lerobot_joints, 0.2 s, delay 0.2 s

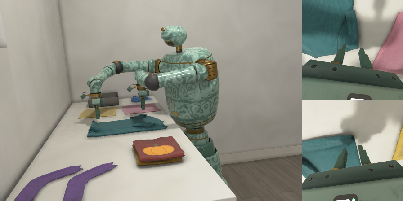R joints 108 33 -110 77 -108 89 -142, 600 -227 850, 0 -1 -100, -37 -93 1, 33. L joints 95 -16 -91 95 -134 112 52, 312 -152 872, 0 0 -100, -38 -92 0, 38. Torso joints 239. Base. Camera 1086 1330 1282, -48 -85 -22, -86 50 -6
{"right_j1.pos": 107.7, "right_j2.pos": 32.8, "right_j3.pos": -110.4, "right_j4.pos": 76.6, "right_j5.pos": -108.0, "right_j6.pos": 89.0, "right_j7.pos": -142.3, "right_grip.pos": 30, "left_j1.pos": 94.5, "left_j2.pos": -15.9, "left_j3.pos": -91.3, "left_j4.pos": 94.7, "left_j5.pos": -133.9, "left_j6.pos": 111.6, "left_j7.pos": 51.8, "left_grip.pos": 35, "t1.pos": 239.0, "forward.pos": 0.0, "left.pos": 0.0, "turn_left.pos": 0.0}

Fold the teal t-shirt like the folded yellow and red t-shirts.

{"right_j1.pos": 106.4, "right_j2.pos": 32.2, "right_j3.pos": -110.3, "right_j4.pos": 76.3, "right_j5.pos": -108.3, "right_j6.pos": 87.8, "right_j7.pos": -141.2, "right_grip.pos": 30, "left_j1.pos": 92.4, "left_j2.pos": -15.5, "left_j3.pos": -93.1, "left_j4.pos": 95.0, "left_j5.pos": -135.2, "left_j6.pos": 110.0, "left_j7.pos": 53.2, "left_grip.pos": 35, "t1.pos": 238.9, "forward.pos": 0.1, "left.pos": 0.1, "turn_left.pos": 0.0}
